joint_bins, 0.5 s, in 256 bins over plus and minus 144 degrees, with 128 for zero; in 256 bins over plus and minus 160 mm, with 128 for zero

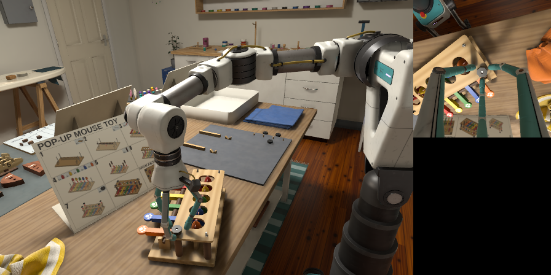R joints 92 -7 -100 59 -86 81 -145, 527 212 109, 0 0 -100, 85 52 0, 37, tips 0 -25 199, 21 12 199, -21 13 199. Torso joints 338. Base. Camera 313 690 612, 23 -87 -44, -97 -23 -4

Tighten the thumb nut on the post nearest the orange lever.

128 128 128 128 128 128 121 33 128 134 128 124 126 128 133 125 128 128 128 128 128
